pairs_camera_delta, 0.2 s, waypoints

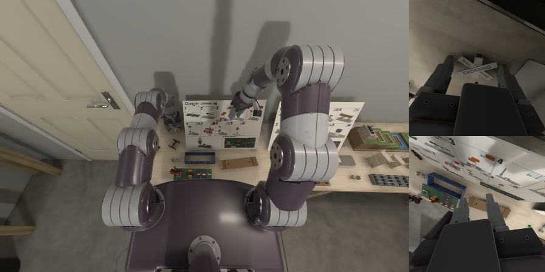R 143 -98 748, -24 48 84, 84 -33 43, 33. L -187 -52 1004, 1 57 82, 98 -16 9, 79. Base. Head 0 60. Camera 864, 0 -49 -87

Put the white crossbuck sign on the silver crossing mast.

R: position x=+0 y=+0 z=+0 | L: position x=+0 y=+0 z=+0 rotation rx=-0.1 ry=+0.0 rz=+0.0 grip=-40 | head pan=+0.1 tilt=-0.2
